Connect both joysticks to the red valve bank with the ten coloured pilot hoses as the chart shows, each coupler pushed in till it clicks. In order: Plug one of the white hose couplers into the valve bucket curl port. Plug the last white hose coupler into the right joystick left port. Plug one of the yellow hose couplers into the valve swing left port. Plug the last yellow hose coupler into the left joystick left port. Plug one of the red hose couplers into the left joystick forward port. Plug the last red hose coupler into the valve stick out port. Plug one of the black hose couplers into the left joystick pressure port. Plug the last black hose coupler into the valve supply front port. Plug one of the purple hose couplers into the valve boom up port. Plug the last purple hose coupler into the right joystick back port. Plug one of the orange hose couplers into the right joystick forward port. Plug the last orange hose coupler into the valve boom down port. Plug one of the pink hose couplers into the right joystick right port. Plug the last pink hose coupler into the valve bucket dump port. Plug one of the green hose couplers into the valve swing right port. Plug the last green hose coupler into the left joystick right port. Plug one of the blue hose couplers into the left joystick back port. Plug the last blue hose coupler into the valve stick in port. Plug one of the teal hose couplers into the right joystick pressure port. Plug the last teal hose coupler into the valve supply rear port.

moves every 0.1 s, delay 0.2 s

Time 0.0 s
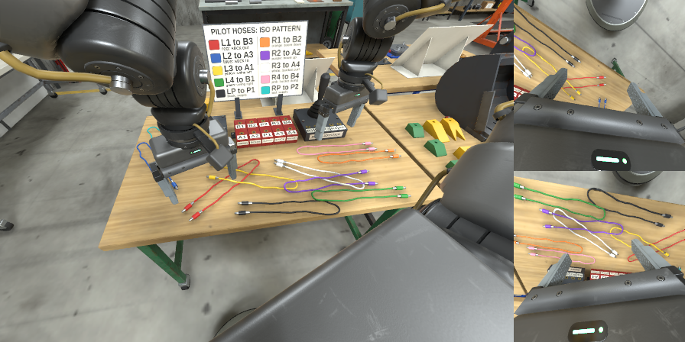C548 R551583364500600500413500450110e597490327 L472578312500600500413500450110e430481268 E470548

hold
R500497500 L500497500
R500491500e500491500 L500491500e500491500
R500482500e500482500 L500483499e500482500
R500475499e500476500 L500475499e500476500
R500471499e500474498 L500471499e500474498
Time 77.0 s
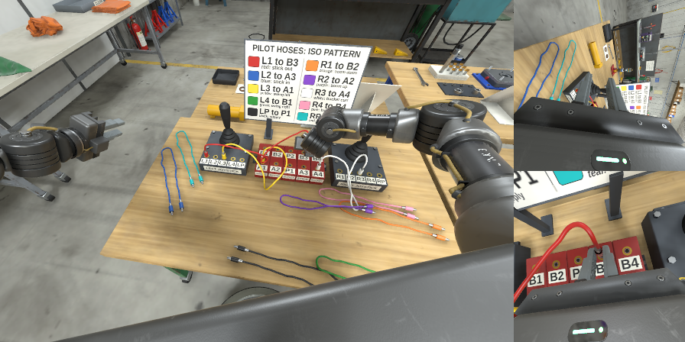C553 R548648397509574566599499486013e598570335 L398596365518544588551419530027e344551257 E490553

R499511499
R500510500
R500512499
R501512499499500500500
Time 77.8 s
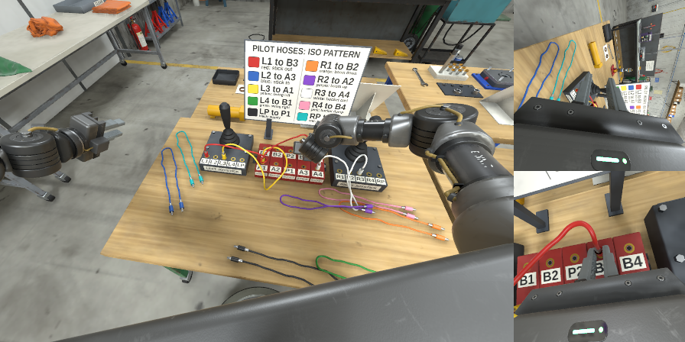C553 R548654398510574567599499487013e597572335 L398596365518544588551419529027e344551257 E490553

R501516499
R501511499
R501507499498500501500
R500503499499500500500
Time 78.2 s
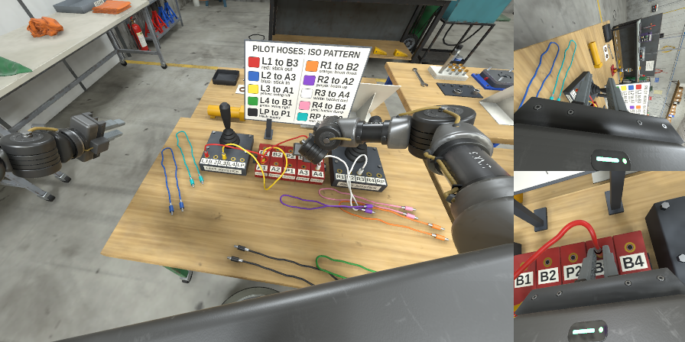C553 R548655398509574567599498488013e597573335 L398596365518544588551419529027e344551257 E490553

R500502500
R500501500499500500500
hold
hold
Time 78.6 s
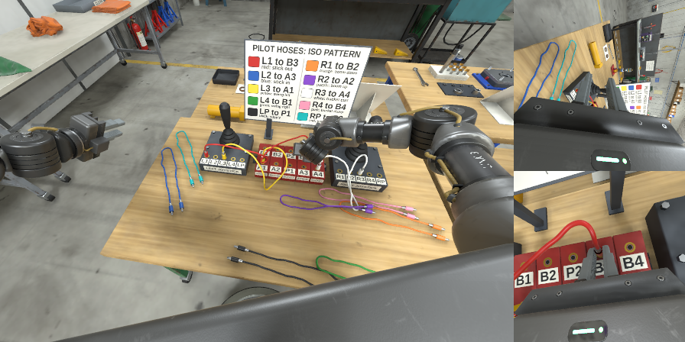C553 R548655397509574567599498488013e597573335 L398596365518544588551419530027e344551256 E490553

hold
R500501500500500500510
hold
hold
R500500500
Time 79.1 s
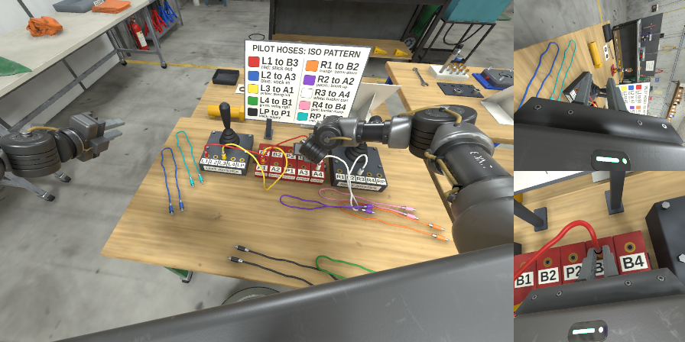C553 R548655397509574567599499488014e597573335 L398596365518544588551419530027e344551257 E490553

R500497497
R499491491
R498480484500500500504
R496467475
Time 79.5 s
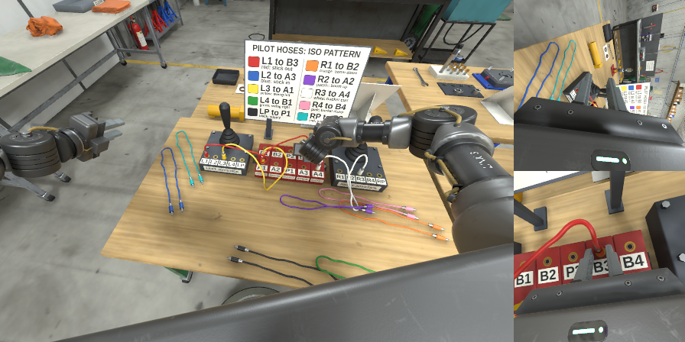C553 R548655396509574566599498488023e597573334 L398596365518544588551419530027e344551256 E490553

R495455473500501501500e501480505
R494449476499501502500e495467509
R490454476498502506500e492458510
R482467471495504512500e492459508
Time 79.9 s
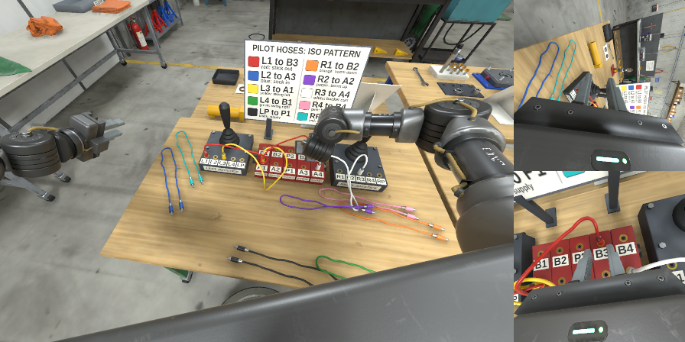C553 R546644388509574567599499488027e599568335 L398596365518544588551419530027e344551256 E490553

R473483460491507519500e492463506
R464495449487511526500e493470505
R458504439484514531500e497488502
R455511435482516533500e500507499
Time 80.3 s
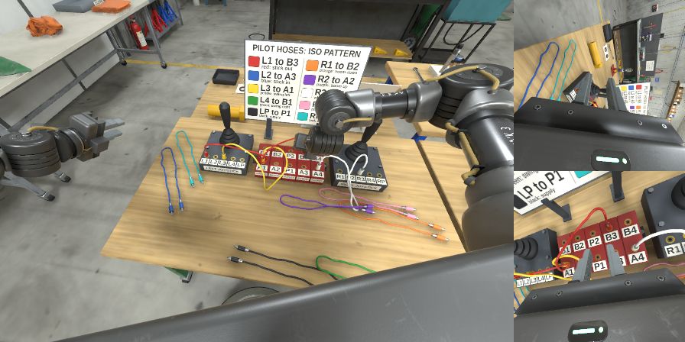C553 R538630375498579561597517481027e597554338 L398596365518544588551419530027e344551256 E490553

R454516433479518533500e502525498
R454517435478519532500e501535496
R454519434476521531500
R454518434476522530500
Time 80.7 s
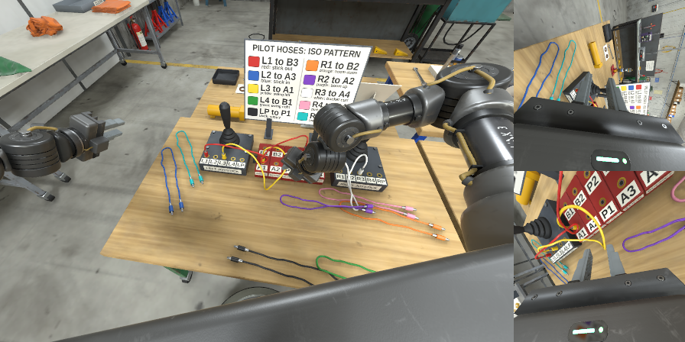C553 R522634351474586544575547454027e596553338 L398596365518544588551419530027e344551257 E490553

R453517434474523529500
R454516434473524528500
R454516434472525527500
R455515435471526526500
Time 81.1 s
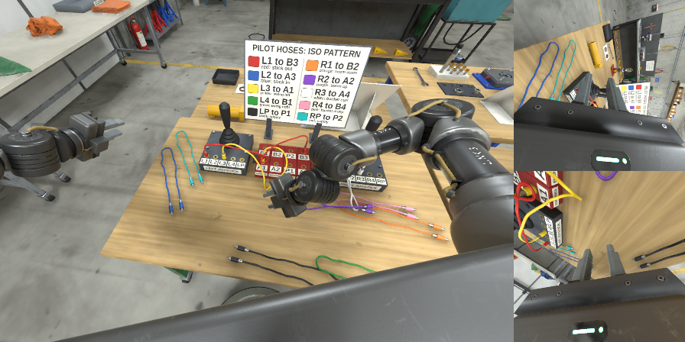C553 R506640329454584530543550425027e594570336 L398596365518544588551419530027e344551256 E490553

R457514439471525524500
R463513445474523520500e505579443
R471517457479518516500e508571435
R480522471486513511500e511558435
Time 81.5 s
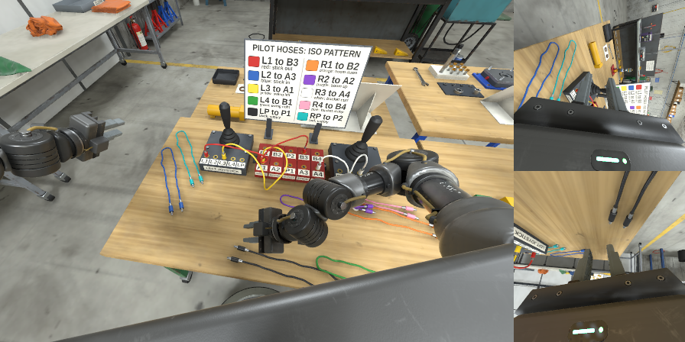C553 R488647302434573517496519402027e592597326 L398596365518544588551419530027e344551256 E490553

R489525485492508507500e512541446
R496521495e509523464
R500515499e506511479
Re503504491
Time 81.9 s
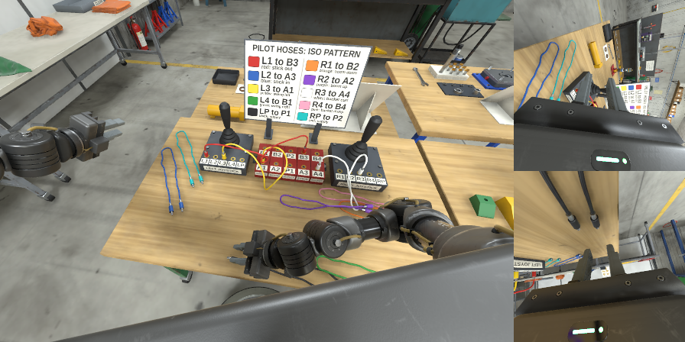C553 R481655291428567516479500402027e595619304 L398596365518544588551419530027e344551257 E490553

R500502500
hold
hold
R498512500
R497523500500501500500
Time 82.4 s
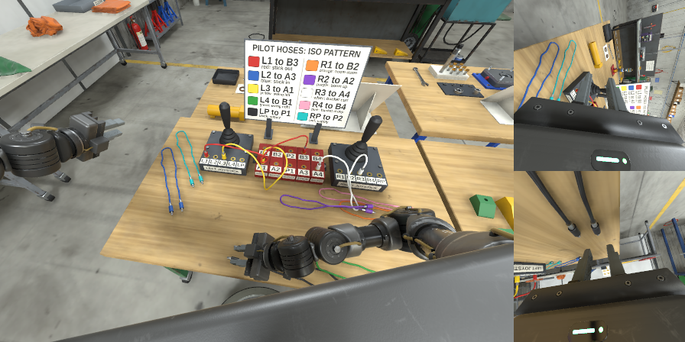C553 R481658291427567516479500402027e597622299 L398596365518544588551419530027e344551257 E490553

R498527499
R500522500
R501516500
R500511500
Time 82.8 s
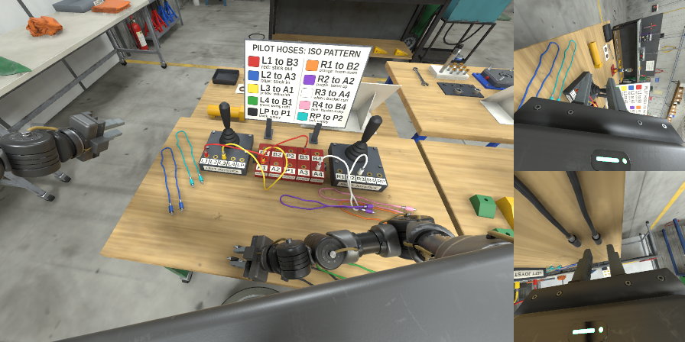C553 R480664291427567517478500402027e597625294 L398596365518544588551419530027e344551256 E490553

hold
hold
hold
R500501500500500499473
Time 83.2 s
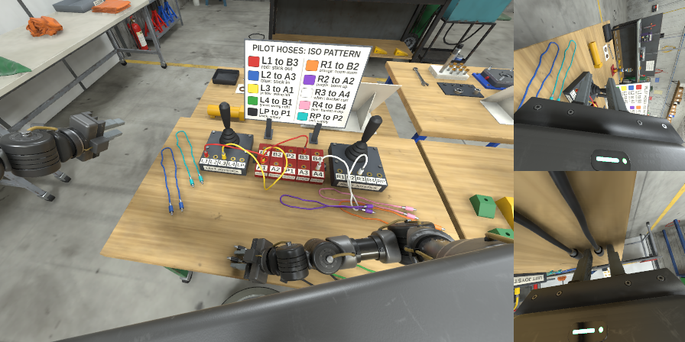C553 R480669291427567517478500403027e597626292 L398596365518544588551419530027e344551257 E490553

hold
hold
R500501501500500500500
hold
hold
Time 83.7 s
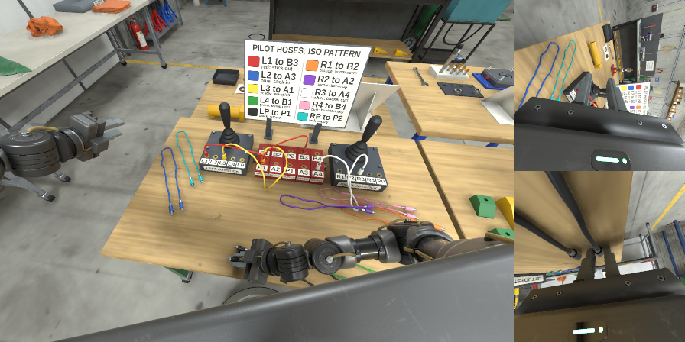C553 R480669291428567517478500403014e597626292 L398596365518544588551419530027e344551257 E490553

hold
hold
R500493501
R500483501
R500469504502499499500
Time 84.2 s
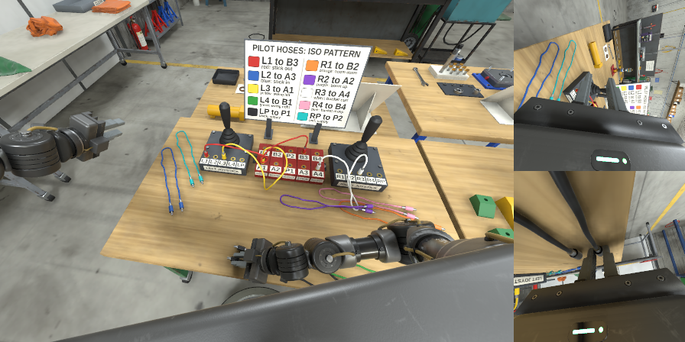C553 R480669291428567516478500402014e597626292 L398596365518544588551419530027e344551257 E490553

R499460508505496497500
R497460518512491493500
R496467529518486488500
R496474541524482484500
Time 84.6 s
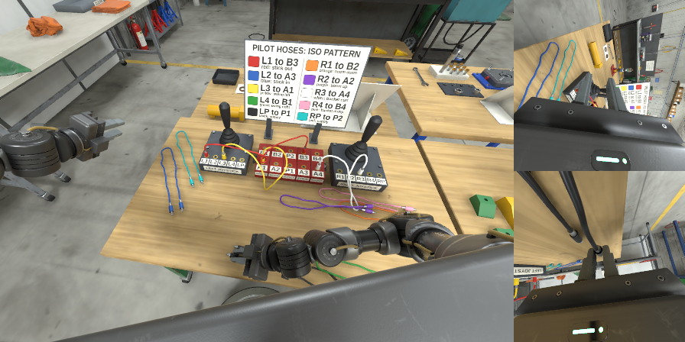C553 R480661292428567517479502402014e595622299 L398596365518544588551419530027e344551257 E490553

R498478550527480480500e438416585
R499479556529478477500e435408571
R500476562531476474500e438408555
R501475566531476472500
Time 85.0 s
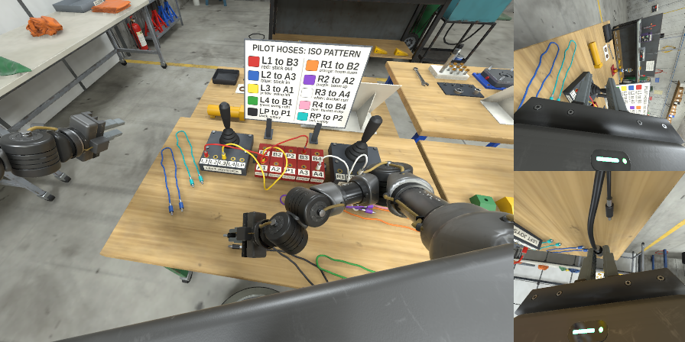C553 R478648306436574523504533406014e579601326 L398596365518544588551419530027e344551256 E490553

R502474568530476471500
R503476567527477470500e464432514
R504477568526476468500e467435508
R505480568525477467500e468443503
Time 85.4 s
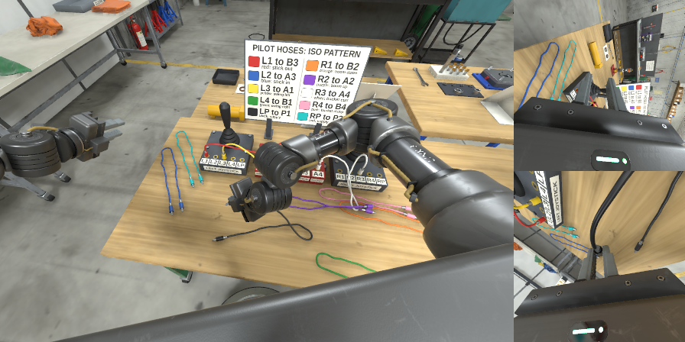C553 R478638330453580537546558433014e560571342 L398596365518544588551419530027e344551257 E490553

R505485566523477466500
R506492564520478466500
R507499561518479466500
R506510555515482469500
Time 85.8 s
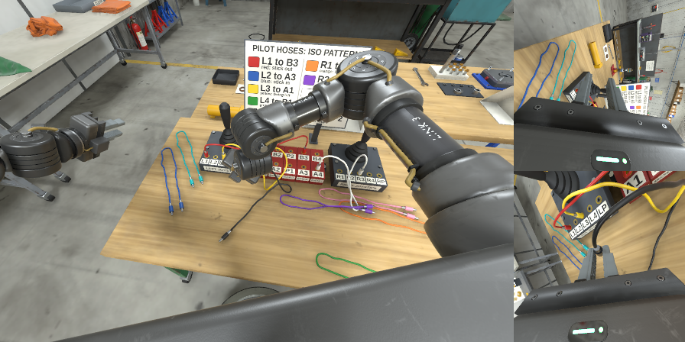C553 R480631356474581553585545472014e548550344 L398596365518544588551419530027e344551257 E490553

R505522548511485475500
R503534536507491483500
R502542527504495491500
R500539516
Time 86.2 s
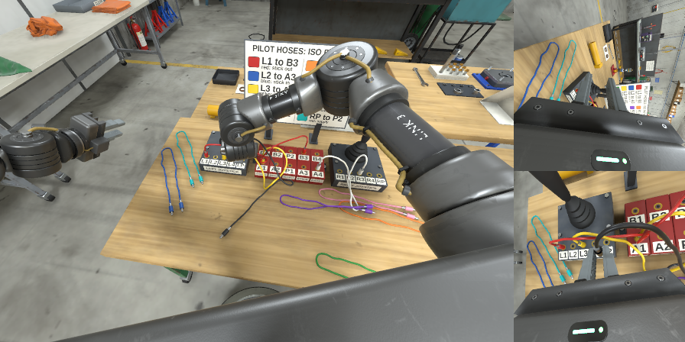C553 R482634378492576564600509501013e539548342 L398596365518544588551419530027e344551257 E490553

R500529509501499499500
R500517504
hold
hold
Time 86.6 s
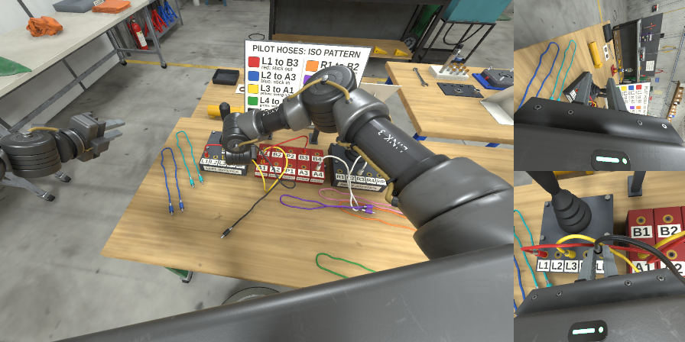C553 R482647386496574567600501506013e535558341 L398596365518544588551419530027e344551256 E490553

hold
hold
R501506500
R500510500500499500500
R500512500
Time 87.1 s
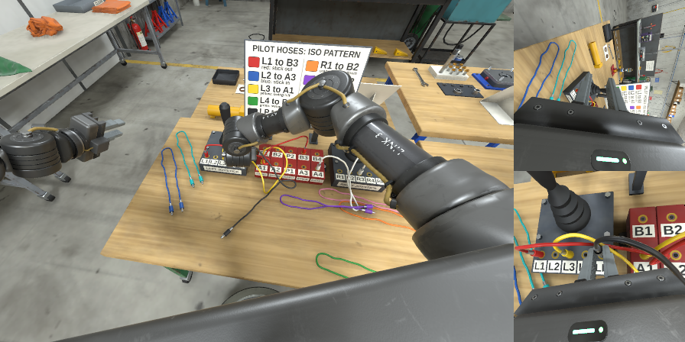C553 R482649386496574567600500506013e535560341 L398596365518544588551419530027e344551257 E490553

R500511500
R501512500499500500500
R500513499498500500500
R500515499
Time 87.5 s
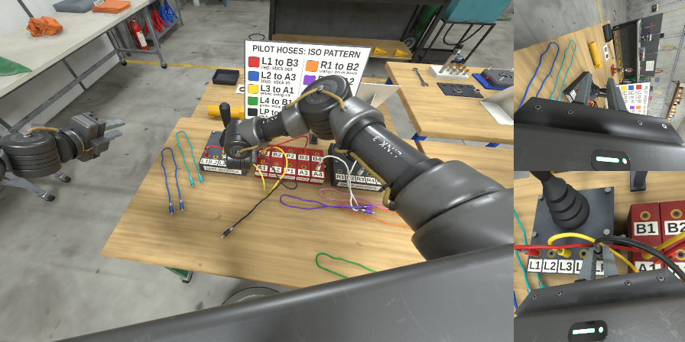C553 R482653386495574567600500507013e535562340 L398596365518544588551419530027e344551257 E490553

R500515499497499500500
R501517499496499500500
R501518499
hold
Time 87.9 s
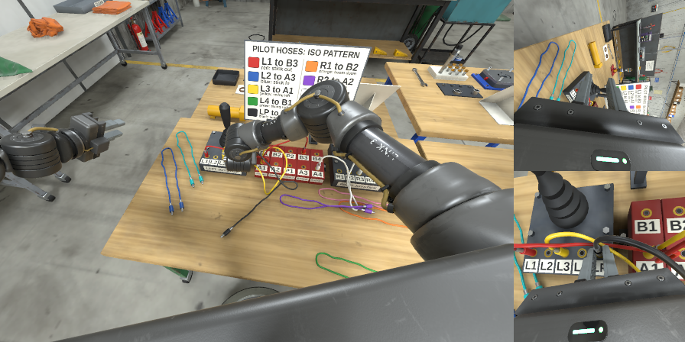C553 R482655387495573568600500507014e534564341 L398596366518544588551419529027e344551258 E490553

hold
R500509499497500500500
R500505500498500500500
R500504500499500500500
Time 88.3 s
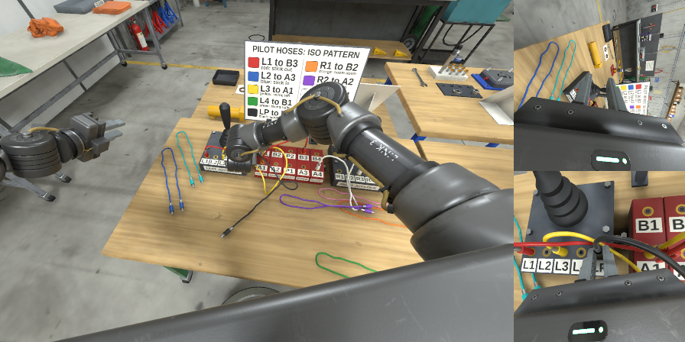C553 R482656388495574567600500507014e534565341 L398596366518544588551419529027e344551258 E490553

hold
hold
hold
hold
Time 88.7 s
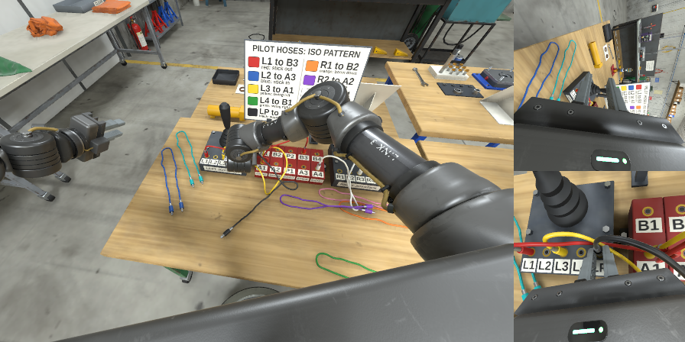C553 R482656387495574567600500507014e534565340 L398596365518544588551419530027e344551257 E490553

R500501501500500500500
hold
hold
hold
R500500500
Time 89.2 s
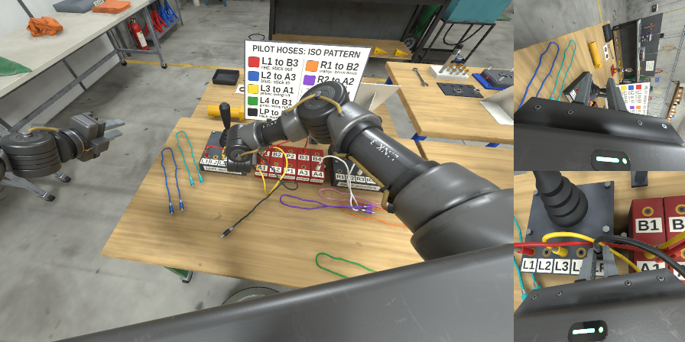C553 R482656387495574567600500507014e534565340 L398596365518544588551419530027e344551257 E490553

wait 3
R500500500500500500510
hold
hold
R501501500
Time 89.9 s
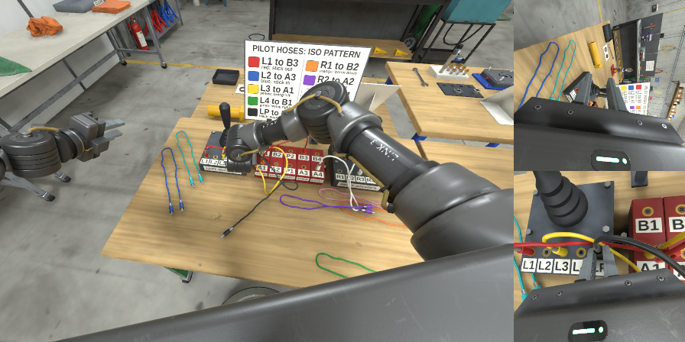C553 R482656387495574567600500507014e534565340 L398596365518544588551419530027e344551257 E490553

R502501499
R502497494499500500500
R502490488498500500504
R502476479
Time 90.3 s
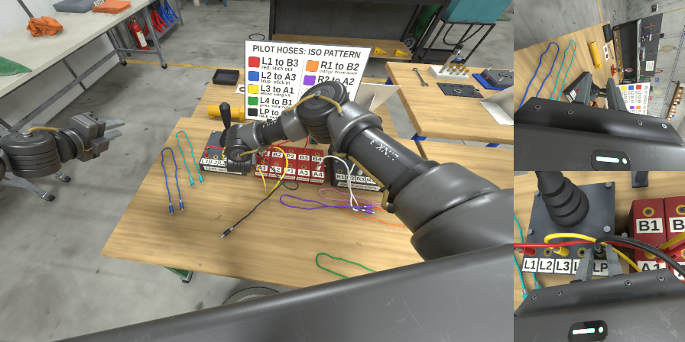C553 R482656386495573568600500507023e534564340 L398596365518544588551419530027e344551257 E490553

R502462473
R502450475499501501500
R501449480498502502500e502464503
R500459483493504505500e504461502
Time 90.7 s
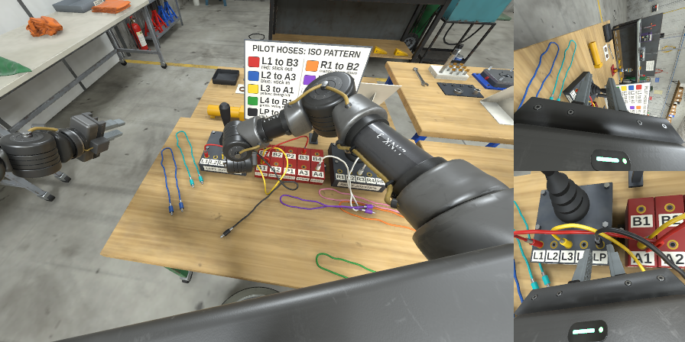C553 R482648379495575566600500508027e536559341 L398596365518544588551419530027e344551256 E490553

R498472481488506509500e509465502
R496484475481509513500
R494493467476511516500
R492501461472512518500
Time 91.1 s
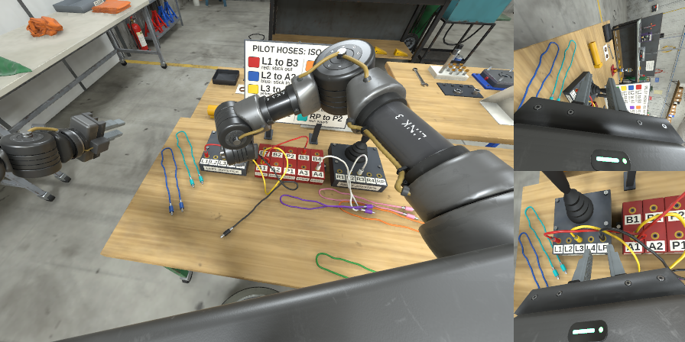C553 R482632372492579561600507503027e539546342 L398596365518544588551419530027e344551257 E490553

R491509458470513518500
R489519456469513517500
R488526455469513515500
R489529454469512514500
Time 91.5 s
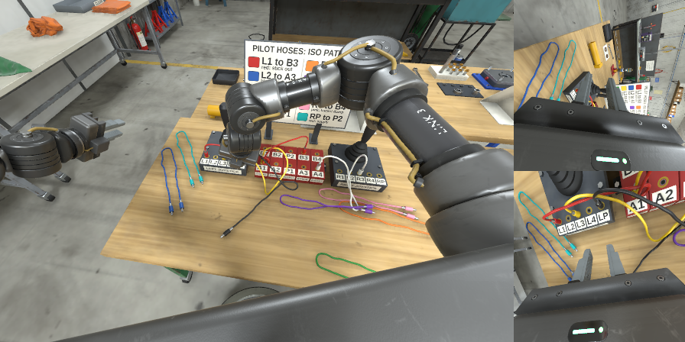C553 R479631358481592533595526482027e549547344 L398596365518544588551419530027e344551257 E490553

R490527454469512513500
R491523454468511512500
R491519453467510511500
R492513455467509510500
